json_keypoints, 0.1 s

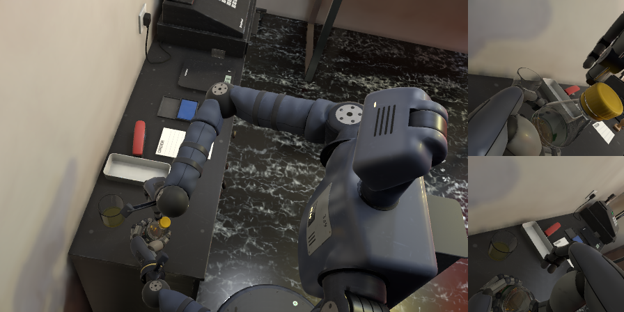R 505 -114 220, 2 -1 -100, 48 -88 2, 51, tips 16 11 124, 23 77 125, 6 77 125, -10 40 66, -22 39 59. L 498 -110 100, -24 -91 -35, -96 26 -2, 53, tips 11 -9 124, 24 -74 125, 7 -79 125, -10 -43 56, -22 -42 51. Camera 348 472 1281, -3 -60 -80, -98 -14 14
{"right": {"points": [502.7, -112.1, 340.5, 488.1, -82.3, 219.7, 522.2, -145.1, 221.3], "thumb": [15.6, 10.9, 124.2], "index": [23.4, 77.3, 124.9], "middle": [6.1, 77.3, 125.3], "ring": [-9.8, 40.4, 66.2], "little": [-21.6, 39.5, 59.2]}, "left": {"points": [527.4, -1.1, 141.6, 463.4, -100.3, 99.3, 533.6, -119.4, 100.7], "thumb": [10.7, -8.5, 123.8], "index": [23.8, -73.6, 125.0], "middle": [6.6, -78.9, 124.6], "ring": [-10.1, -43.4, 55.7], "little": [-21.9, -41.6, 51.0]}}

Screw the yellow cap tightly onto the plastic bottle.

{"right": {"points": [501.1, -110.2, 340.3, 483.9, -77.1, 219.7, 522.0, -145.8, 221.0], "thumb": [9.6, 4.3, 123.7], "index": [23.5, 77.3, 124.9], "middle": [6.6, 77.8, 125.3], "ring": [-9.9, 40.6, 65.6], "little": [-21.4, 39.5, 59.0]}, "left": {"points": [530.1, -2.2, 142.6, 472.6, -103.2, 101.0, 528.3, -118.5, 101.2], "thumb": [22.2, -33.4, 120.8], "index": [22.9, -69.8, 124.6], "middle": [5.2, -69.7, 123.1], "ring": [-10.3, -43.7, 55.5], "little": [-21.3, -40.8, 51.7]}}
